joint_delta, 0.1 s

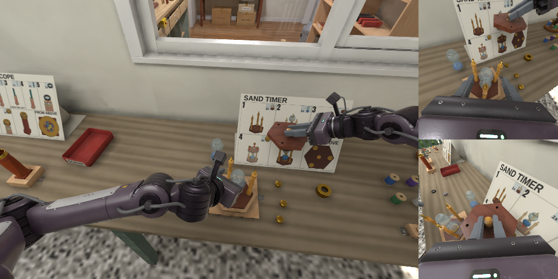R joints 96 62 -113 88 -22 29 -108, 626 -218 1061, 41 70 -58, 86 -51 0, 20. L joints 39 41 -70 128 -22 -61 -103, 448 -29 1021, 68 -41 -61, -52 -86 0, 64. Torso joints 808. Base. Head 6 47. Camera 136 5 1519, 68 7 -73, 10 -99 0

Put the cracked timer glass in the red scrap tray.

R500499500494500502499490 L536503410468616517451500 B500500500
